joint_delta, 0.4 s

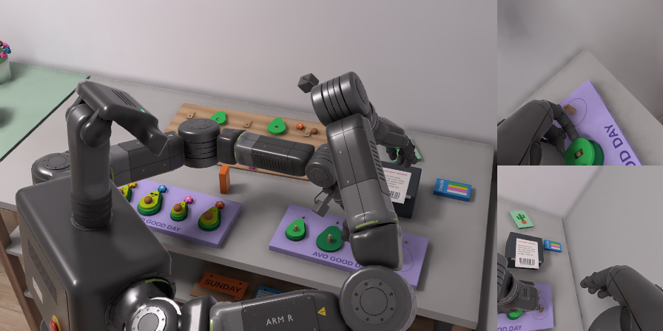R joints 122 40 -68 97 -100 103 -126, 519 -178 328, 0 0 -100, 100 0 0, 96, tips 15 -12 123, 21 106 124, 4 106 125, -13 107 122, -28 104 102. L joints 90 4 -78 69 71 -61 8, 585 -125 34, 1 2 -100, -56 83 1, 19, tips 17 -23 107, 17 -69 108, 6 -45 63, -10 -43 55, -22 -42 51. Torso joints 180. Base. Camera -122 -769 1034, 42 65 -63, 83 -56 -3

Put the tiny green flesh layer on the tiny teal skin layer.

R499500499501500499500500 L494501484498501518501498t500500499i500500499m500500500r500501500l501500500 B500500500
